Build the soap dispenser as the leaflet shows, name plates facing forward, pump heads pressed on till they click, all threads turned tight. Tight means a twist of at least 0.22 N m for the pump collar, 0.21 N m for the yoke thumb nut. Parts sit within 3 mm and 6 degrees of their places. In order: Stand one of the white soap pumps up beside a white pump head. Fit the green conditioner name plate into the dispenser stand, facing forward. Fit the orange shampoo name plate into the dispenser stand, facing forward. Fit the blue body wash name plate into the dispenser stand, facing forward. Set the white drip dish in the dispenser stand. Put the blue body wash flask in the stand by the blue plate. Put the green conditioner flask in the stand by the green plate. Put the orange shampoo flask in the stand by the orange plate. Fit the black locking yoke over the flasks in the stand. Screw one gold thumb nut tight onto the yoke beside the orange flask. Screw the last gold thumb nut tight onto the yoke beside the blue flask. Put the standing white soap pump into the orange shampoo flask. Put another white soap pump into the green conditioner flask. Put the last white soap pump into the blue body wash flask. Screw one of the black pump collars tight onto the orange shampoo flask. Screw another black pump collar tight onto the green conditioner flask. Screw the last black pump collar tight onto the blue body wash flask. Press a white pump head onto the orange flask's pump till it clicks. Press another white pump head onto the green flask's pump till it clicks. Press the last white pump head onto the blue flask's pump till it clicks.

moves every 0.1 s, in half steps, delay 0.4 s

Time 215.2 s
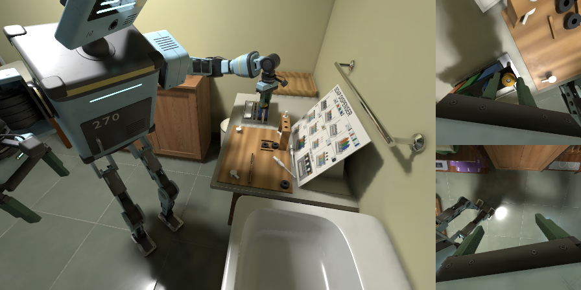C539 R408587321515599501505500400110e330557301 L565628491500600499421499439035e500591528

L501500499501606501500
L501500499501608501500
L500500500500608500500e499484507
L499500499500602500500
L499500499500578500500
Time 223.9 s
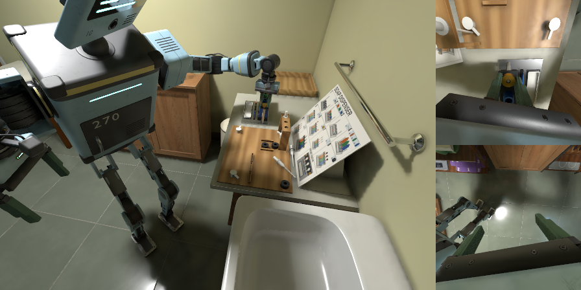C539 R408587321515599501505500400110e330557301 L565628491499600499414500551027e500587529

L499500499501578499500
L499500499500552500500
L500500500499538501500
L500500500500536500500
L500500500500536500500
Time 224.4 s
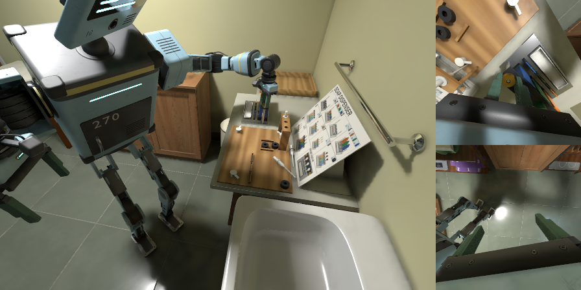C539 R408586321515599501505500400110e330557301 L565628491500600500481500598027e500584530

L499500499500540500500
L499500499501566501500
L499500499501588501500
L500500497500576500500
L500500497500550500500
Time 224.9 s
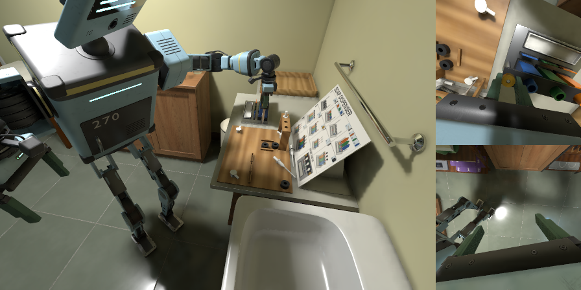C539 R408587321515599501505500400110e330557301 L565628491500600499519501598027e500584531

L500500497500538500500
L500500497500536500500
L500500497500536500500
L499500499500540500500e500492503
L499500499500566500500
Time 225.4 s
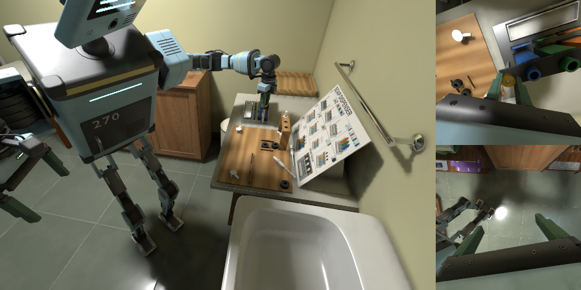C539 R408586321515599501505500400110e330557301 L565628491499600499571501570027e500583531

L499500499500592500500
L499500499500604500500
L499502499501608501500
L499502499501610501500
L500502500500608500500e500490503
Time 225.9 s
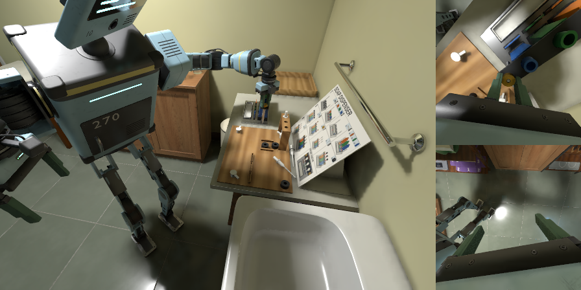C539 R408587321515599501505500400110e330557301 L565628491500600499596501527026e500581531

L500502500500608500500
L500502500501604499500
L501502499500578500500
L501502499500550500500
L501502499500538500500
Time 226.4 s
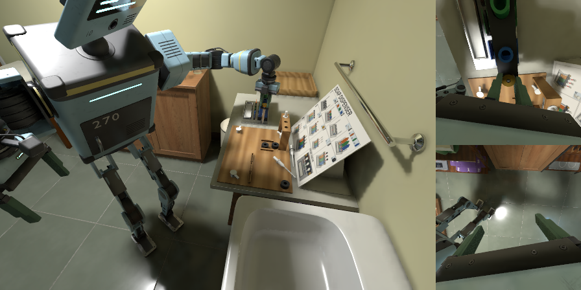C539 R408587321515599501505500400110e330557301 L565628491499600499574500433026e500579531

L501502499500536500500
L500502497500536500500
L500502497500540500500
L500502497500564500500
L500502497500584500500e501490501
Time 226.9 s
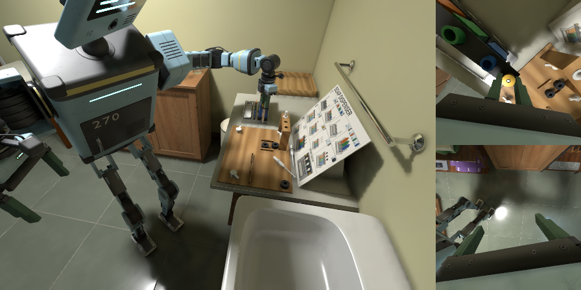C539 R408587321515599501505500400110e330557301 L565628491499600499523500403026e500579532

L500502497500562500500
hold
hold
hold
L500500500500500500500
